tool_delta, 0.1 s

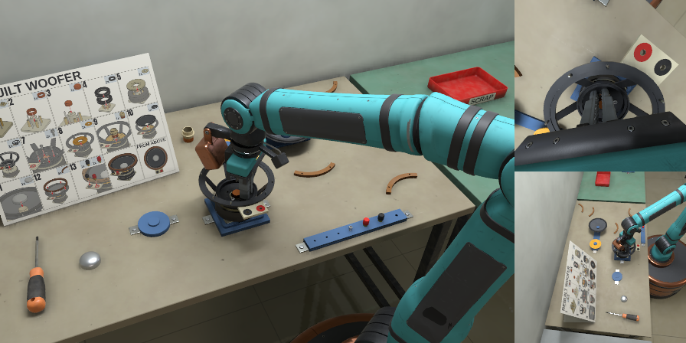R -2 823 868, 0 100 0, -38 0 -93, 8. Camera 901, 2 66 75, 100 -3 0

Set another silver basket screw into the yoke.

R500500504500500500492
